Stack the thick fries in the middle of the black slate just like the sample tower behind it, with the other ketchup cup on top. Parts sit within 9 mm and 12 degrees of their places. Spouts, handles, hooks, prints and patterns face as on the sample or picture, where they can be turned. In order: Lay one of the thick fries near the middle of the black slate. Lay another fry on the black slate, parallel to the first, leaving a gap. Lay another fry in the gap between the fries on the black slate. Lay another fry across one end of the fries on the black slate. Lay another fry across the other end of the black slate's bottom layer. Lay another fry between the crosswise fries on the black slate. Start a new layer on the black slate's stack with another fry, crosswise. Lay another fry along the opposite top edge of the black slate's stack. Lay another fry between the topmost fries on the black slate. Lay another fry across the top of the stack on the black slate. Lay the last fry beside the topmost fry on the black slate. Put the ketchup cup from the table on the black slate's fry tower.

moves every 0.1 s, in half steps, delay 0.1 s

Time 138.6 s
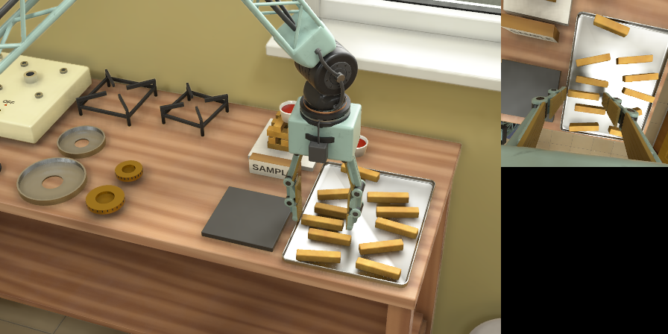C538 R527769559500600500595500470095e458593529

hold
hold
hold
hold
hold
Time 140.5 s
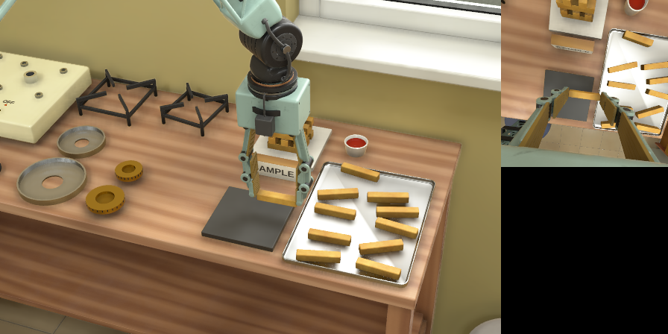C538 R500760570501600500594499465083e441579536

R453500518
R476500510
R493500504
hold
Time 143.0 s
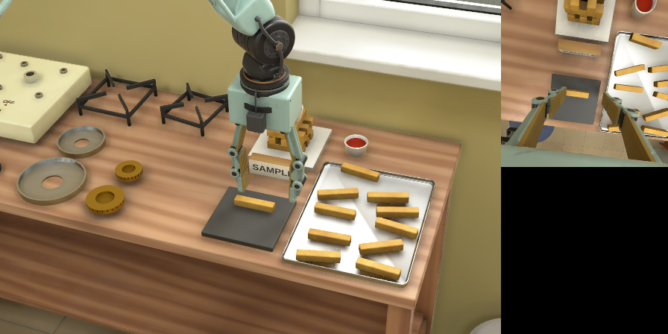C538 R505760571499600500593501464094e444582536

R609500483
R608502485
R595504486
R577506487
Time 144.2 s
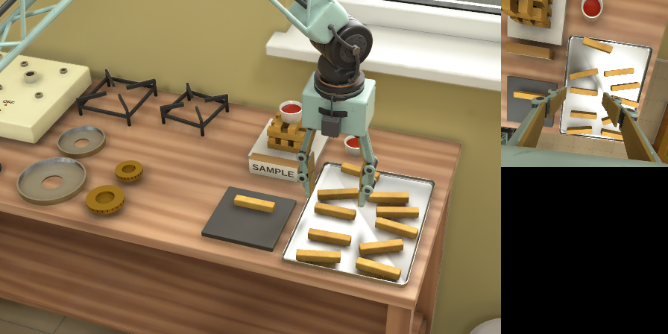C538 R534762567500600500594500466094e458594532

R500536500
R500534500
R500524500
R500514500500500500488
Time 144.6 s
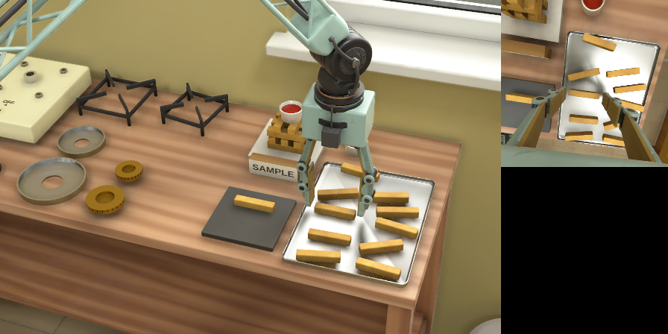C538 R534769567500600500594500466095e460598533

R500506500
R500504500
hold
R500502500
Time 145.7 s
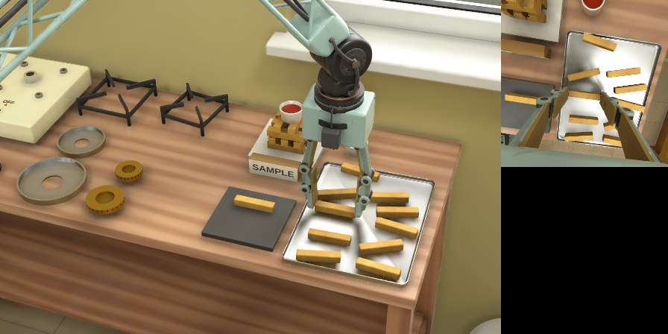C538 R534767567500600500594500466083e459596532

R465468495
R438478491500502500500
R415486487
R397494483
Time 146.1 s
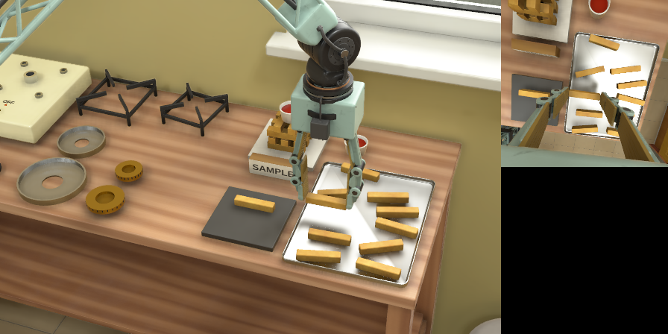C538 R525761565501600500594499465083e452587531

R391496483
R390498481
R393500482499502504500
R404500485
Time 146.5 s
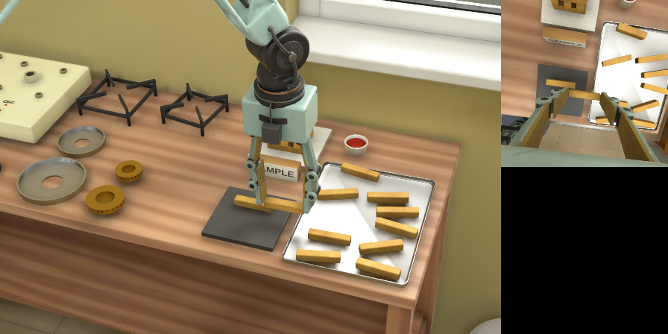C538 R503760562502600501594498465083e442577531

R424500488
R452500491
R476500495
R490500498
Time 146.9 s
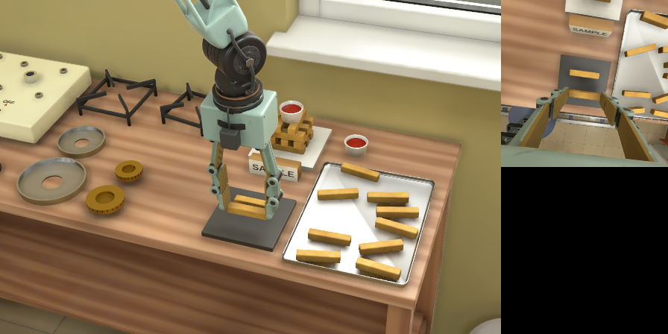C538 R489760559502600500593498464083e437573531

hold
hold
hold
R500510500
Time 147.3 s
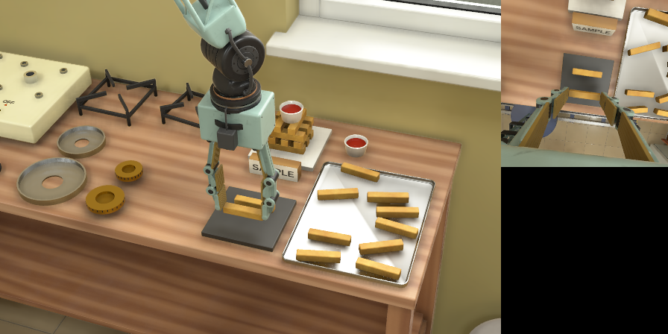C538 R488760559500600500593500464083e438573532

R500522500
R501530501
R500528500
R500522500
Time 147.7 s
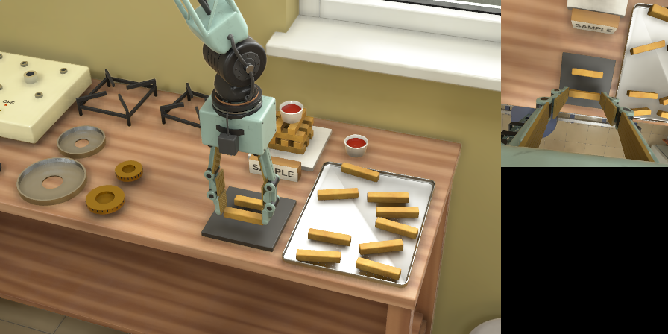C538 R488765559500600500593500464083e441576533

R500516500500500500510
hold
hold
hold
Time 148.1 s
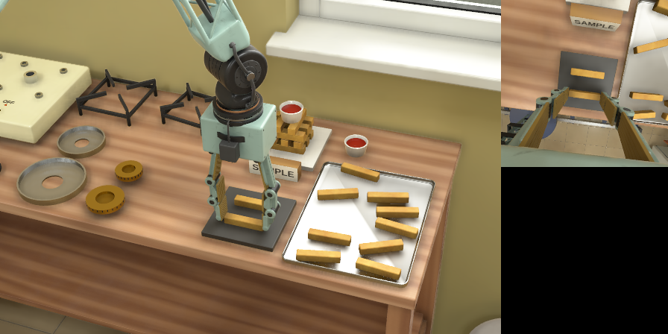C538 R488767559500600500593500464093e442578534

hold
hold
R500494500
R501488499
R504478496
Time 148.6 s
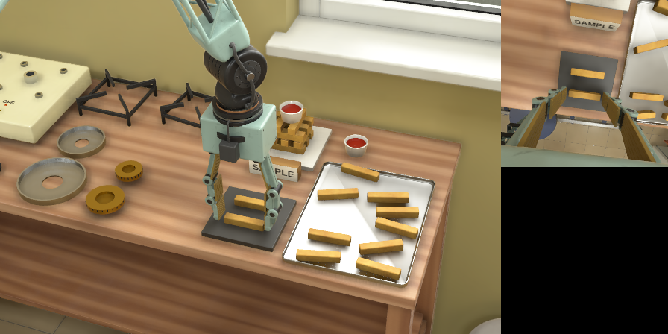C538 R488767559500600500593500464094e441577533

R514474492500498500500
R533474479500494500500
R554480464500490500500
R577488447500486500500
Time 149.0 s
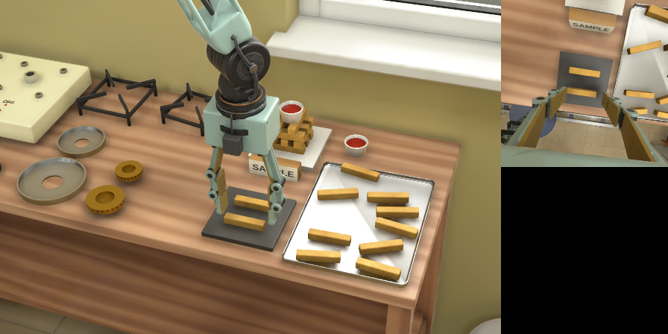C538 R493762557500600500594500467094e441575529

R587494438500484500500
R596500435500484500500
R593500435499484499500
R583500445500484497500
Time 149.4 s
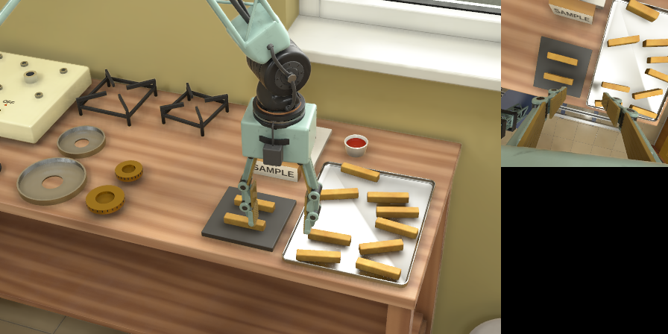C538 R511760544499600500598502478094e451579518

R566502453499488496500
R543504469499492496500
R523504486
R507504496
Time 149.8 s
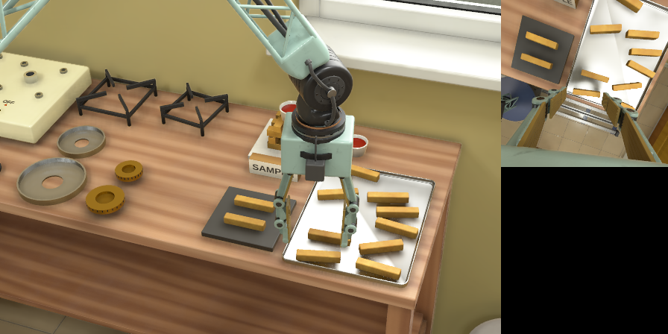C538 R523761536499600501599501486094e456583513

hold
hold
hold
hold
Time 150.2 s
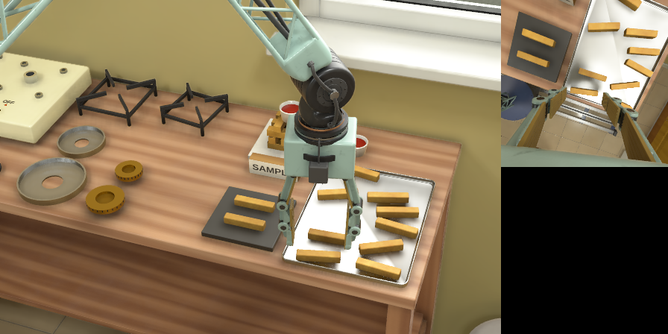C538 R523761535500600500599500486094e455583514

hold
hold
R499500501
hold
hold
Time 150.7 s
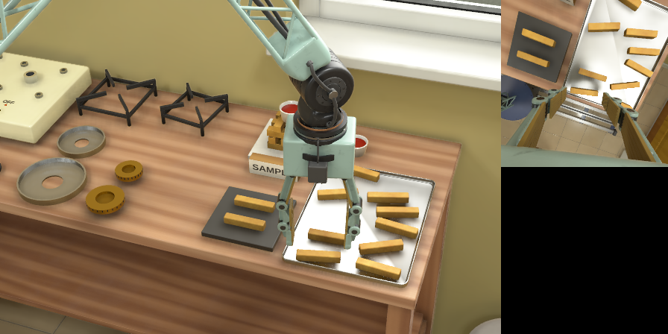C538 R523761536500600500599500486094e455583514

hold
R500512500
R500526500
R500536500
R500534500
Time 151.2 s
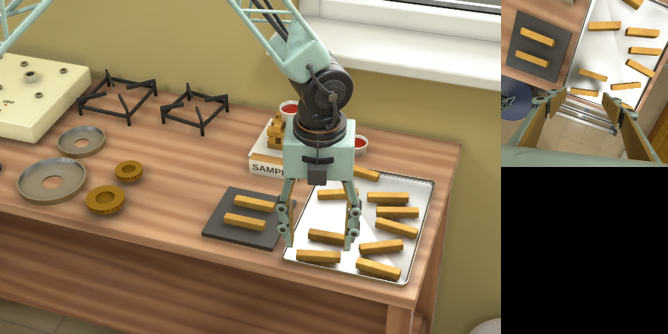C538 R523765536500600500599500486094e457585514

R500524500
R500514500500500500489
R500508500
hold
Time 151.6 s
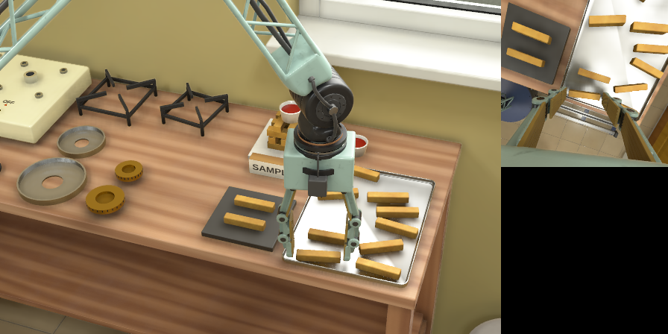C538 R523769536500600500599500486092e459588515

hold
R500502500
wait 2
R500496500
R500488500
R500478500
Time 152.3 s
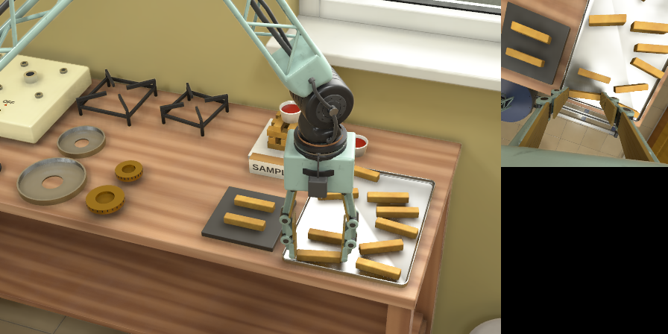C538 R523769536500600500599500486083e459587515

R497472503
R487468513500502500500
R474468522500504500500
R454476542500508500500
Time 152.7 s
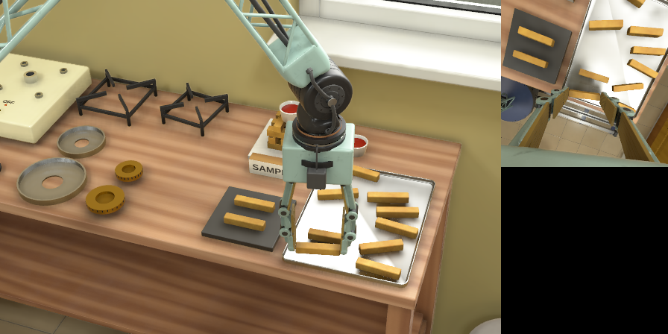C538 R521763537500600500599500485084e454582515

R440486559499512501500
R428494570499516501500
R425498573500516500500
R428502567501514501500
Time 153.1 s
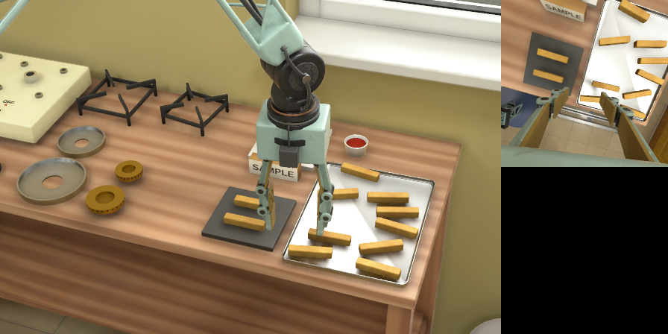C538 R509760549501600499597499476083e446578525

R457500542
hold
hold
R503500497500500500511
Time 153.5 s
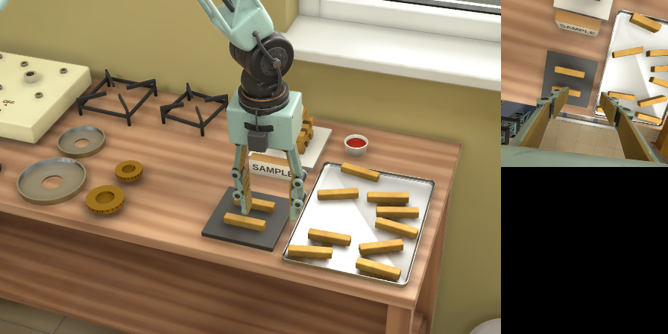C538 R501760556501600499596499471083e444577528

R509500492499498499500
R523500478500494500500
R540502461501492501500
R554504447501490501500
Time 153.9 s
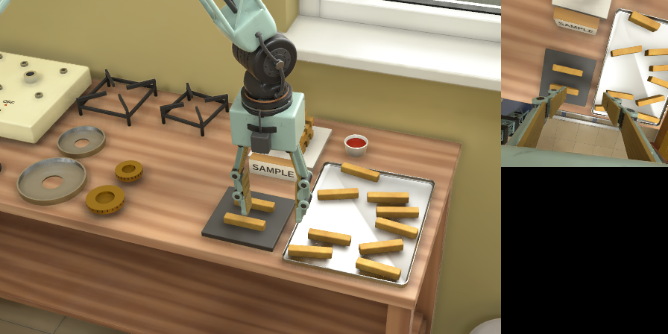C538 R504761553501600499596499474094e446578526

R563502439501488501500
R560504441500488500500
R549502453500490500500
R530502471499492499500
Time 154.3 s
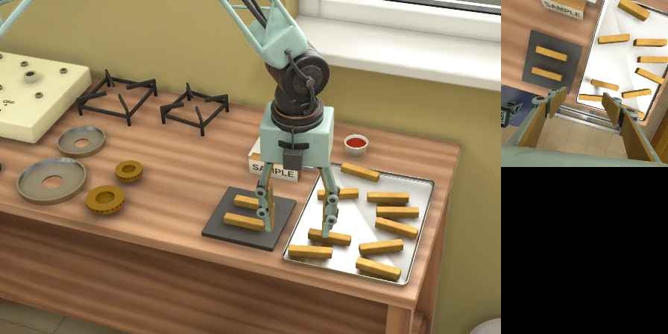C538 R516761542500600500598501481094e453581517

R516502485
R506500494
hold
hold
